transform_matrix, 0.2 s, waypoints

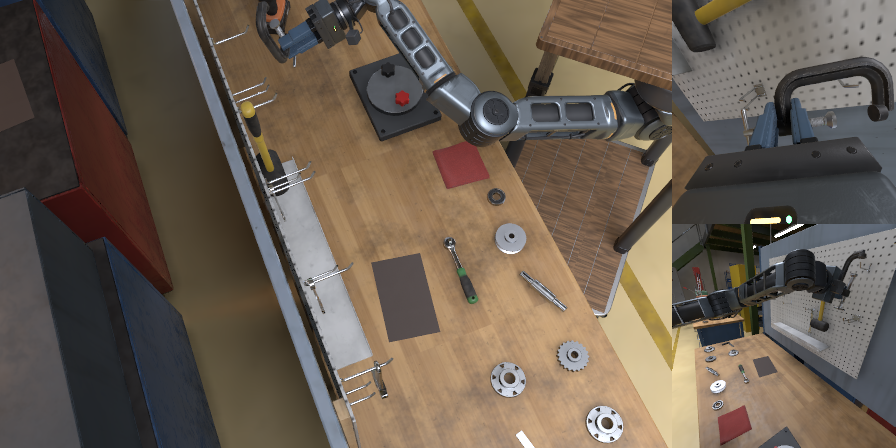R 554 -784 583, 73 -63 -25, 12 -24 96, 22. Camera 1337 -250 1795, -34 -20 -92, -41 91 -5
matrix: 0.671 0.124 0.731 0.554 0.736 -0.238 -0.634 -0.784 0.096 0.963 -0.251 0.583; gripper: 0.022

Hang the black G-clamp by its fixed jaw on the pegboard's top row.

matrix: 0.672 0.117 0.731 0.565 0.734 -0.232 -0.638 -0.807 0.095 0.966 -0.242 0.586; gripper: 0.000
